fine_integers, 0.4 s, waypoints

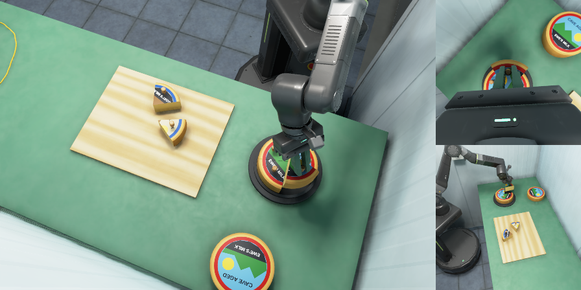R 565 -384 993, 52 4 -85, 8 -100 0, 13. Camera 744 -684 1826, -35 14 -92, 38 92 0
56513,-38402,99270,-30035,-1167,-8454,1317

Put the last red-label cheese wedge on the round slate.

56772,-37534,94940,-30034,-1162,-8460,1116
